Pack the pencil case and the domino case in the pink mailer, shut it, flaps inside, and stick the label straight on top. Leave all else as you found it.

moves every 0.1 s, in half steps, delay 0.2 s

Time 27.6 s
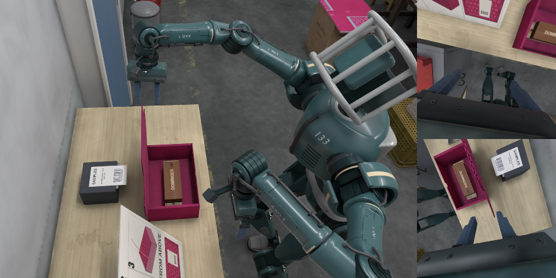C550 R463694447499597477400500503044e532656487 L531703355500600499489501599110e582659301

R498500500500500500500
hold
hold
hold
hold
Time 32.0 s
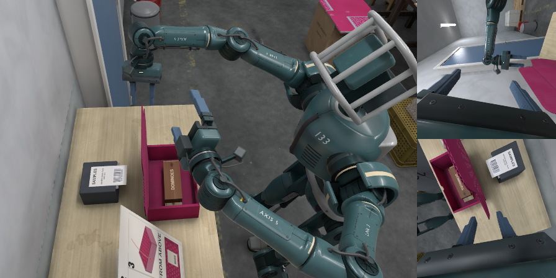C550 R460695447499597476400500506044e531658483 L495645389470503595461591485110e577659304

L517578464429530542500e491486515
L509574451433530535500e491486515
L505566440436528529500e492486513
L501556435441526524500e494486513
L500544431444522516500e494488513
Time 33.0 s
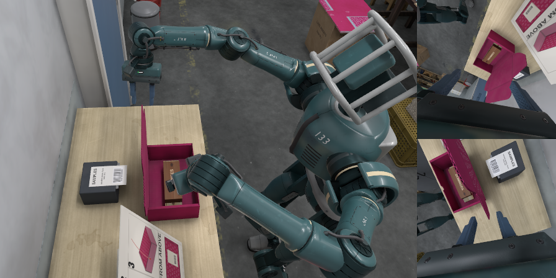C550 R460695447499597476400500506044e531658483 L502677363490587549407510463110e573653310

L503506460476508500500e497496506
L503502470482504501500
L502500480488502500500
L500500488492502499500
hold
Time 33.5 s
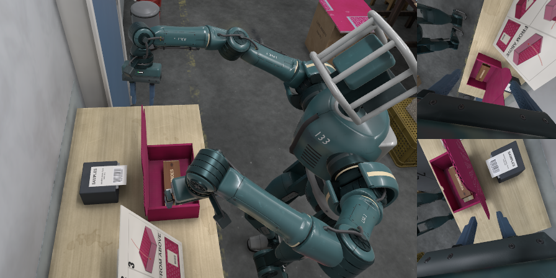C550 R460695447499597476400500506044e531658483 L503679351492596526405501470110e573652312

L500502500
hold
hold
L488504510500500500485
L469508523500500500460
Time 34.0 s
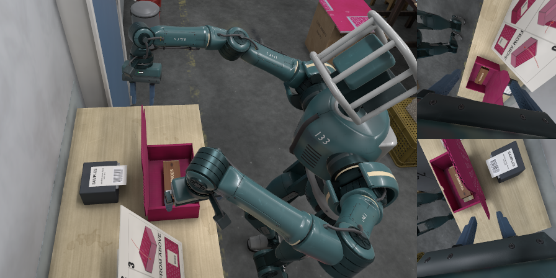C550 R460695447499597476400500506044e531658483 L503679349493597523404500471110e572651312

L448512541500500500460
L430520552500500500460
L415532556502500500460
L409544553502500502463
L414550536
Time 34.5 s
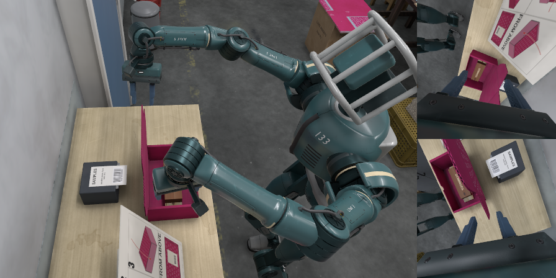C550 R460695447499597476400500506044e531658483 L490682358494597523404501471077e563651321

L426550517500498502500
L447540499
L468528488
L484512487
hold
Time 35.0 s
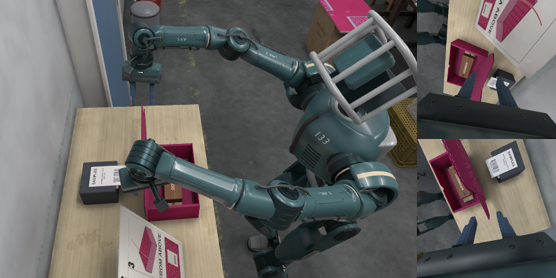C550 R460695447499597476400500506044e531658483 L471694364493597523404500471045e548659340

hold
hold
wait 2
L498500498
hold
hold
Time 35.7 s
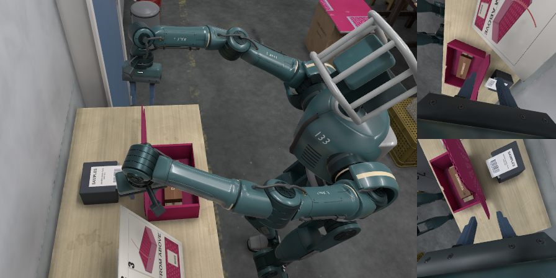C550 R460695447499597476400500506044e531658483 L470695363492597523404500471045e547660341

hold
R500516498500500500497 L499514504496500499497
R501534494 L499530508494500497495
R499550492 L498544510491500496500
R499556492500500500497 L498550510489502496500
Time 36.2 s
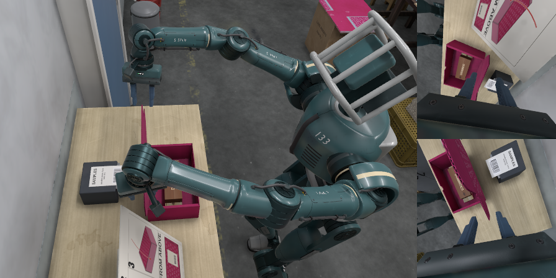C550 R461697446499597476400500506041e531659484 L470697363493597521404499471040e546661341

R499550492 L499544508491502496500
R499538496 L499532506492500497500
R501520496 L499518504
hold
hold
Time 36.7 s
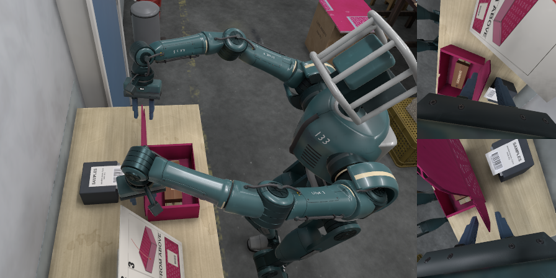C550 R460709445499597476400500505038e529662488 L470707365496599514404500471040e544664343

R500500500500500500462 L500498498500500500461
hold
hold
hold
hold
